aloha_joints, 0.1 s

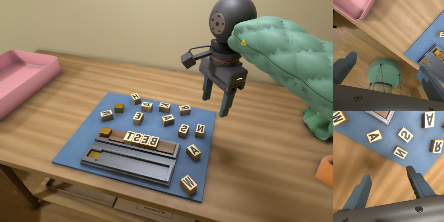R joints 17 49 -22 106 -128 100 -81, 673 -443 960, -1 0 -100, 95 31 0, 64. L joints 72 39 -78 105 -104 94 -115, 754 115 1126, 0 0 -100, 0 -100 0, 110. Torso joints 896. Camera 272 -253 1305, 74 -12 -66, -15 -99 1
[1.252, 0.673, -1.360, 1.835, -1.815, 1.640, -2.015, 1.00, 0.296, 0.853, -0.380, 1.859, -2.229, 1.750, -1.409, 0.58, 0.896]

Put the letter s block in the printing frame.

[1.252, 0.672, -1.360, 1.835, -1.815, 1.640, -2.014, 1.00, 0.305, 0.759, -0.406, 1.793, -2.324, 1.730, -1.020, 0.51, 0.896]
